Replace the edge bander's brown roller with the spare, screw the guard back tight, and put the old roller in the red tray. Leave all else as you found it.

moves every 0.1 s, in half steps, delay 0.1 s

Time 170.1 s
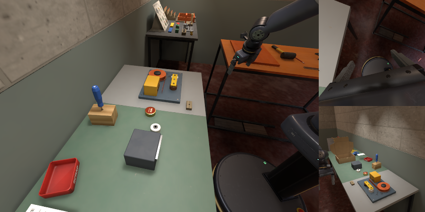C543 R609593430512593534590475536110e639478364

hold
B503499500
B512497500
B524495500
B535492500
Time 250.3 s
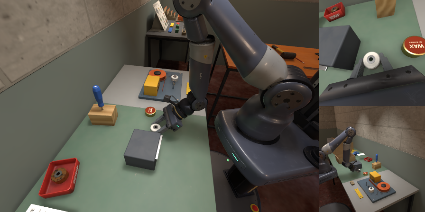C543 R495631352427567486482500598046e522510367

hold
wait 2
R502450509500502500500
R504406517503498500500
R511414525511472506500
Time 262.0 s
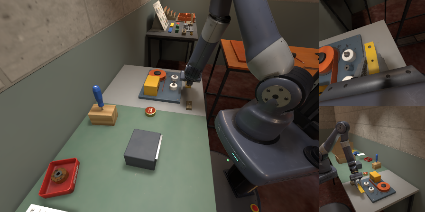C543 R545618440512567573599500484032e548497386

R455476510
R470484505500498500500
R486492502
R494496502
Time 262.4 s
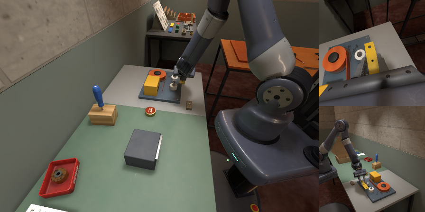C543 R536613441511567573599500485032e547493381

R498498501
hold
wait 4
R483500502
R463502503
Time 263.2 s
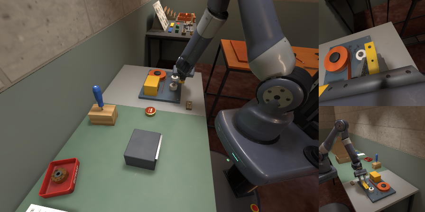C543 R536613442511567573599500485032e547493380

R454504505502500499500
R457504505
R469508503
R483514502
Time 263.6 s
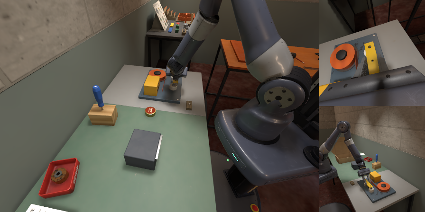C543 R526614443512567574599499485032e543496379

R493516501
R500514500
R502514499
R502514499
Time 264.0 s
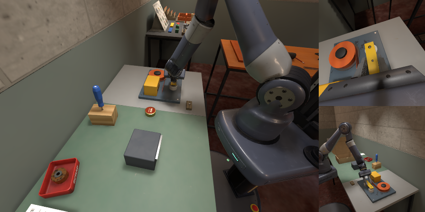C543 R525617443512567574599500485032e540499381

hold
hold
hold
R500500500500500500516
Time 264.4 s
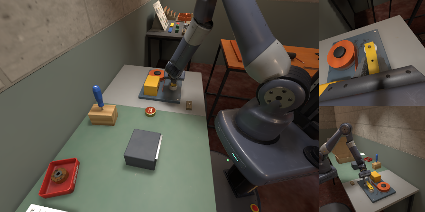C543 R525619443512567574599500485032e539501382

hold
hold
R502498499
R505480493498502501500
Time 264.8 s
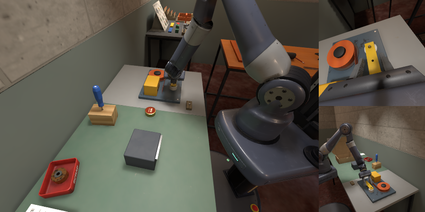C543 R525619443512567574599499485048e539501382

R507450483493506501500
R518448463484512503496
R530472437476520505500
R534496426471526506493
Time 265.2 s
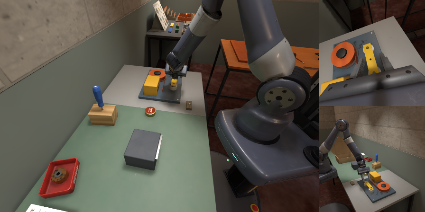C543 R528611437515573567598500478048e544493376

R530506431468528509500
R529506433468530512500
R531506428466532513500
R528506428466530516489
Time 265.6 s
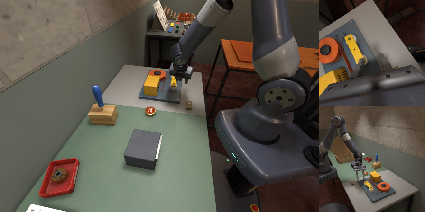C543 R534611422521587544591500458041e551486371

R526510430468530518500
R526518432469530519497
R526530430469532522500
R523538435473530524497
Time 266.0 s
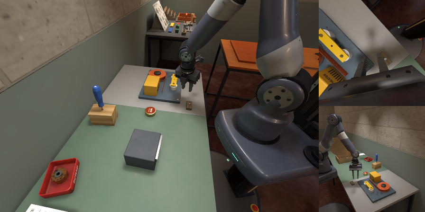C543 R540615407514597518579500439031e557483370

R515540453479524518500
R508534467483518514500
R506524479491512511500
R505514488495508507500
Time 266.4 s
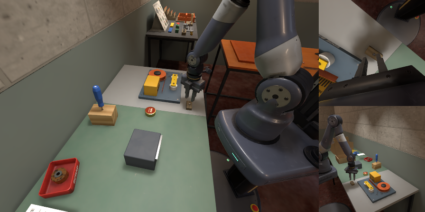C543 R543623397502600502567500426028e558485376

R502506493495504504500
hold
hold
hold
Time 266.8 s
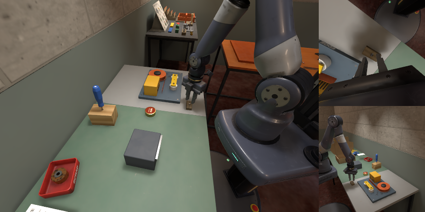C543 R543624396500600500566500425028e558485377

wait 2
R502514499
R502524499500500500495
R501522502
R501512502500500500491
R500508500
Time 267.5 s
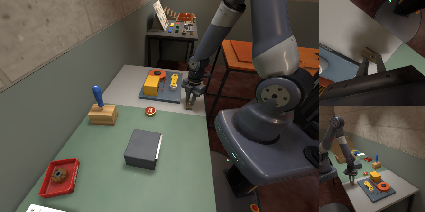C543 R543628396500600499566499425023e556488380

R500508497
hold
hold
R500500500500500500489
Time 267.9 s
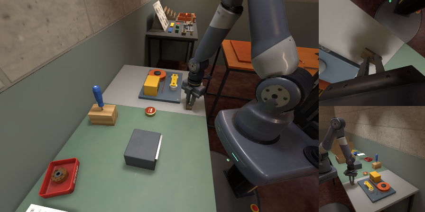C543 R543630396500600499566499425019e555489381

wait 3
R500500500500500500497
hold
hold
R500488500
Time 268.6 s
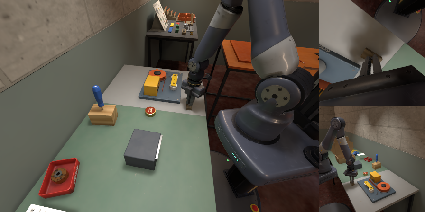C543 R543630396500600499566499425010e555489381

R501470502
R496438511500492500500
R490412525500480500500
R478420554501458502500
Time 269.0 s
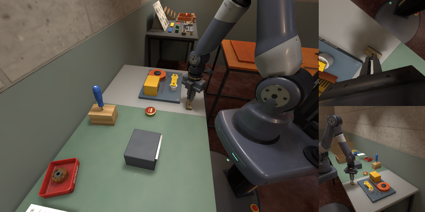C543 R542617399500600500571499430010e563482373

R466446580500440500500
R459474596500428500500
R457490603500420500500
R459500605500418500500
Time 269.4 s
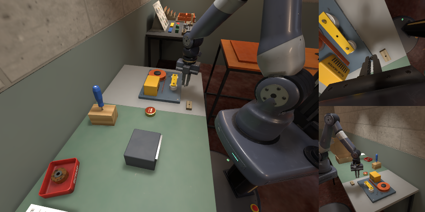C543 R535609416500600500595500467010e564482374

R460508598501422502500
R467516581501438502500
R476520563500456500500
R483518541500470500500
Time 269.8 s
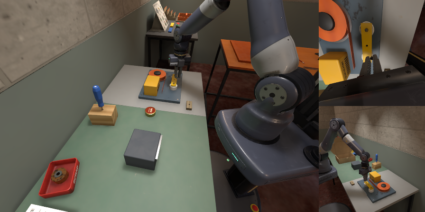C543 R527612436501600500598499519010e559491386

R490512525501480502500
R495506512501490502500
R497502505501496502500
hold
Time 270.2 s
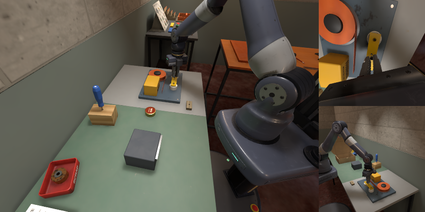C543 R525614441500600500595500531010e557496391

hold
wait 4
R502502499
R500506500
R501510502
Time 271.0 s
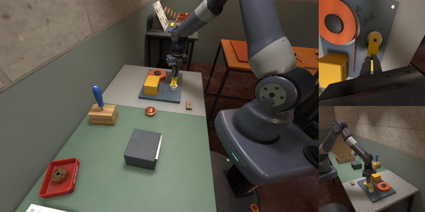C543 R525614441500600501595500532010e556496391

R501510502
R502508499
R502508499
R502508499
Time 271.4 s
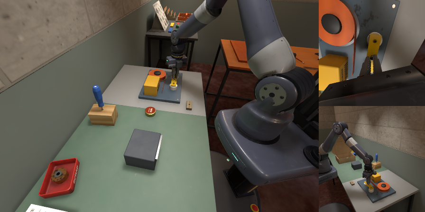C543 R525617442500600500595500532010e556497392

R500508500
R500508497
R502498499
hold
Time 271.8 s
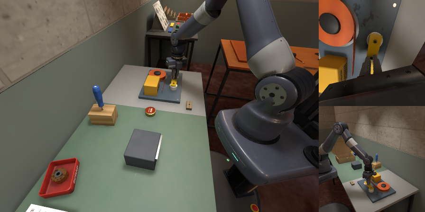C543 R525618442500600501595500532010e555498393

hold
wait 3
R500498497499546498500
R500498497499592498500
R502500499500606500500
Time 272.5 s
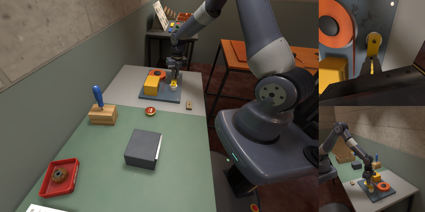C543 R525618442500600500598500518010e555498393

R502500499502608499500
R502500499500610497500
R502500499499610498500
R502500499500610500500
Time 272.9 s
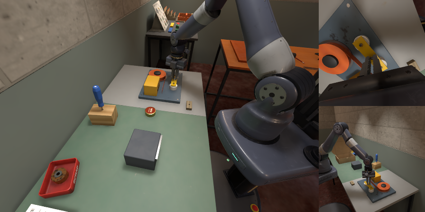C543 R525618442500600500581500441010e555498393

R502500499502610499500
R502500499500610497500
R503500497499608498500
R503500497500610500500
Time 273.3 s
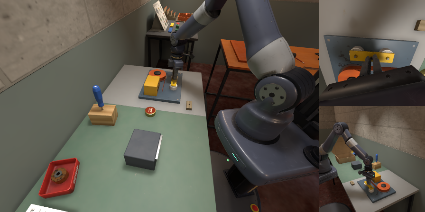C543 R525618442500600500511500401010e555498393

R503500497500610500500
R502500496499608498500
R502500496499610498500
R502500496499608498500
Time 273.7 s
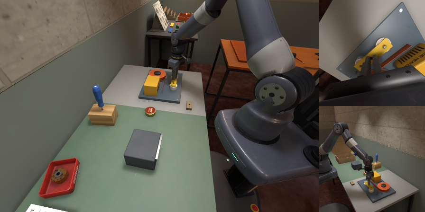C543 R525618442500600500427500432010e556498393

R502500496499610498500
R502500496499610498500
R502500496499610498500
R502500496499608498500
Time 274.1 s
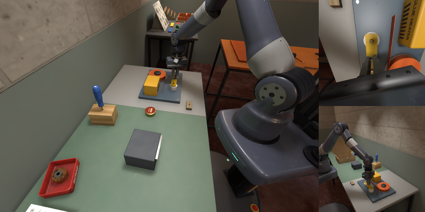C543 R525618442499600500400499498010e556498393

R502500496502608499500
R502500496502610499500
R500500497499610498500
R500500497499608498500
